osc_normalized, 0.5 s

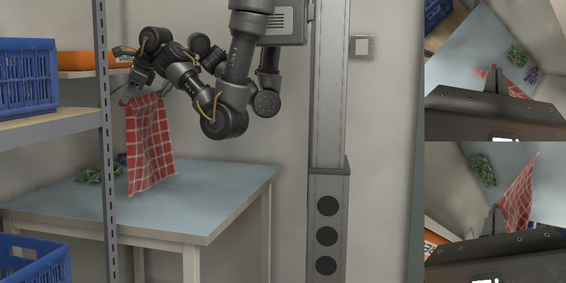R 441 -133 1097, 59 16 -79, -80 23 -55, 2. L 477 118 1098, 55 -18 -82, 23 -91 35, 2. Base. Camera -78 1489 1236, 21 -96 -18, -98 -21 -1

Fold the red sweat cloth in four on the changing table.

[0.271, 0.188, 0.008, -0.120, -0.038, 0.205, 0.95, -0.001, 0.171, 0.012, -0.054, 0.005, 0.201, 0.94, 0.000, 0.000, 0.000]
